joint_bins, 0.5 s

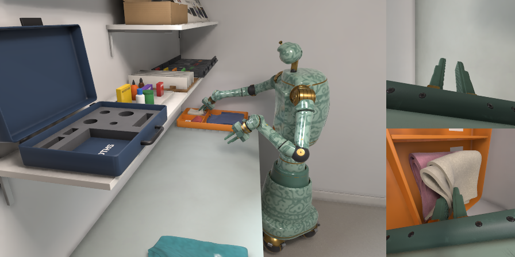R joints 54 49 -47 65 58 -50 -62, 669 -487 864, 68 -13 -72, 73 5 68, 9. L joints 10 37 -15 135 45 -89 -38, 475 239 925, 74 -14 -65, -64 13 -76, 20. Torso joints 316. Base. Camera 582 1719 1606, 6 -92 -38, -100 -7 0

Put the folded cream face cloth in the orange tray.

135 120 129 115 141 112 137 11 128 128 128 128 128 128 128 46 128 128 128 128
